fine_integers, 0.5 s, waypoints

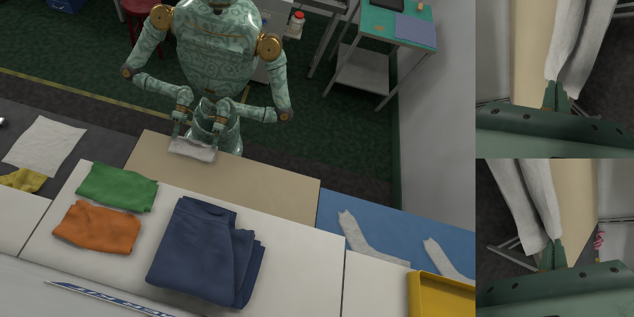R 405 -101 41, 82 1 -57, 57 -1 82, 3. L 403 105 40, 81 -1 -59, -59 1 -81, 3. Base. Camera 1035 282 1198, -46 -3 -89, -27 96 10
40470,-10084,4081,16441,16430,8698,253,40251,10540,4047,-16485,16636,-8452,257,0,0,0

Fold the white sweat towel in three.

39945,-10064,3348,16149,16209,8861,153,39634,10533,3331,-16244,16403,-8681,39,-13,-4,-2
